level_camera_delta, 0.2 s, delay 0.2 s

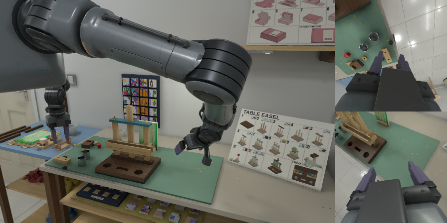R 88 401 819, -28 68 68, 92 0 39, 94. L -503 435 982, 0 100 0, -77 0 -64, 44. Base. Camera 605, 0 29 96, 100 0 0

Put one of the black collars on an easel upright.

R499500500 L518511486496502498500 B500500500
